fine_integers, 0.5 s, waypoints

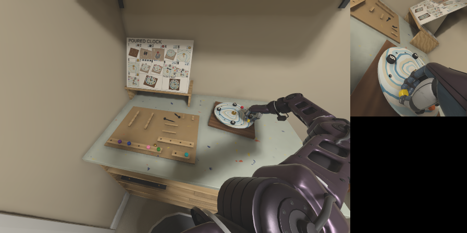R 271 -652 64, 8 2 -100, 97 25 8, 8, tips 13 28 105, 21 49 105, 5 49 105, -8 36 47, -18 35 43. Base. Head -34 44. Camera 117 -49 531, 60 -40 -69, -56 -83 0
27076,-65244,6369,18974,24401,936,817,1278,2820,10456,2106,4933,10513,454,4861,10531,-830,3605,4726,-1846,3484,4289,0,0,0,-5910,7603

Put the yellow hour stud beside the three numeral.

26955,-65163,4975,18984,24413,916,0,1560,5368,9365,1786,3676,9984,477,3752,9931,-838,3623,4721,-1819,3485,4283,-2,-9,-1,-5907,7602
